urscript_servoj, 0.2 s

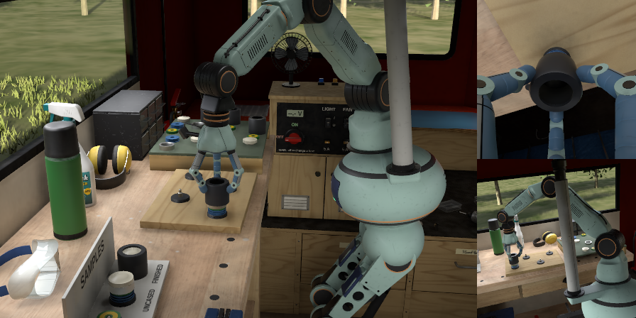R joints -49 35 81 -7 58 -165, 369 433 101, 0 0 -100, -79 -61 0, 52, tips 0 -34 146, 29 17 146, -30 17 146. Torso joints 275. Base. Camera 184 1693 609, 10 -94 -33, -99 -11 0
servoj([-0.8577, 0.6122, 1.4193, -0.1270, 1.0206, -2.8807])
rq_move(162)
set_thumb([0.000, -0.034, 0.146])
set_index([0.029, 0.017, 0.146])
set_middle([-0.030, 0.017, 0.146])
set_torso([0.275])
set_base([0.000, 0.000, 0.0000])

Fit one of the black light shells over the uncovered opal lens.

servoj([-0.8547, 0.6324, 1.4345, -0.1297, 0.9847, -2.8782])
rq_move(188)
set_thumb([0.000, -0.022, 0.142])
set_index([0.016, 0.008, 0.141])
set_middle([-0.016, 0.007, 0.141])
